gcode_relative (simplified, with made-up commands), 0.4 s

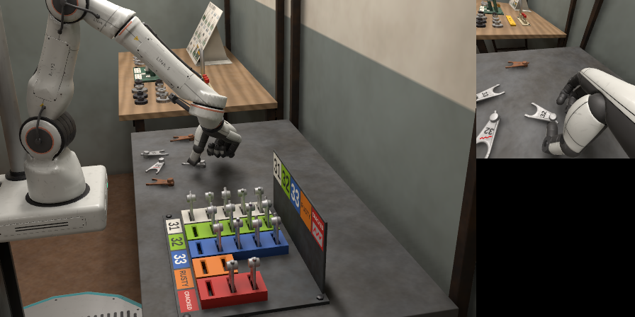R 475 76 27, -30 30 -91, 69 72 1, 28, tips 23 32 156, 23 101 157, 9 62 105, -14 57 94, -30 55 84. Base. Camera 290 -1461 665, 17 91 -38, 98 -20 -2

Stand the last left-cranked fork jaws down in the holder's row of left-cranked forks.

G91 G1 X-8.2 Y7.9 Z-22.0 A0.0 B0.0 C0.0 S16.1
M100 (thumb) 0.6 3.5 0.6
M100 (index) -0.1 -4.6 0.1
